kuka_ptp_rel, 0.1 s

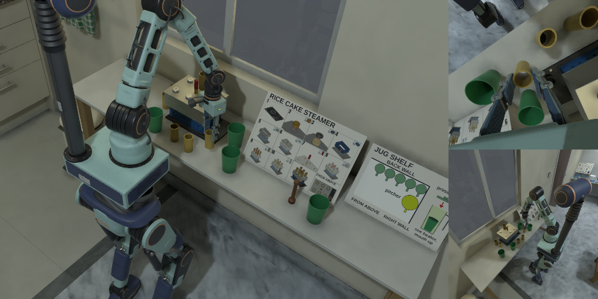R joints -9 29 -23 128 25 27 -14, 395 -72 120, 0 0 -100, 34 94 0, 37. Torso joints 401. Base. Camera -737 -800 1308, 63 37 -69, 55 -83 6

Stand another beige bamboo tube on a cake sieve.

PTP_REL {A1 -2.45, A2 -2.27, A3 -1.82, A4 -1.56, A5 -2.84, A6 3.64, A7 2.77}
GRIP(28.1)
